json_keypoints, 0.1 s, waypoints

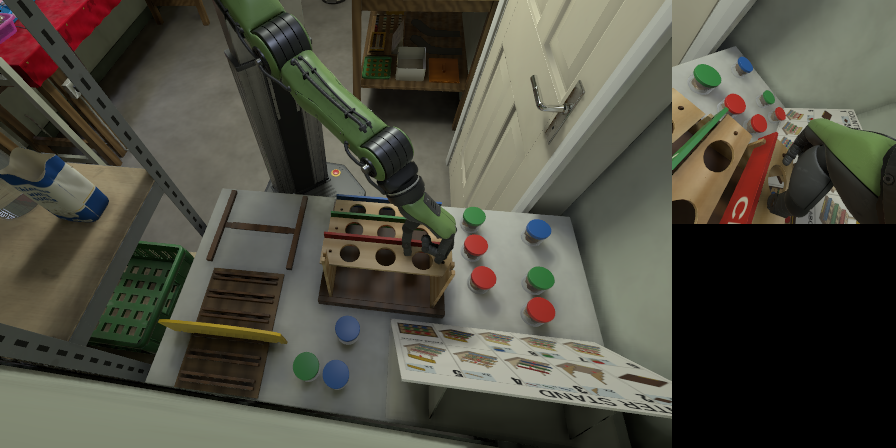R 730 -45 160, 26 -29 -92, 74 68 -1, 27, tips 15 17 124, 14 76 125, 6 43 74, -10 40 66. Base. Camera 901 -305 741, -47 22 -85, 51 86 -6
{"arm": {"points": [698.9, -9.3, 270.9, 712.3, -60.5, 160.6, 747.1, -28.7, 160.2], "thumb": [14.8, 17.4, 124.4], "index": [14.0, 76.0, 125.3], "middle": [5.8, 43.0, 73.7], "ring": [-10.0, 39.9, 66.3]}, "base": [0.0, 0.0, 0.000]}

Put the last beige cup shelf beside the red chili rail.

{"arm": {"points": [702.3, -10.3, 275.3, 714.0, -61.6, 164.9, 748.4, -29.8, 163.7], "thumb": [15.3, 17.5, 124.5], "index": [15.8, 76.3, 125.9], "middle": [5.7, 43.2, 74.0], "ring": [-10.0, 39.9, 66.4]}}
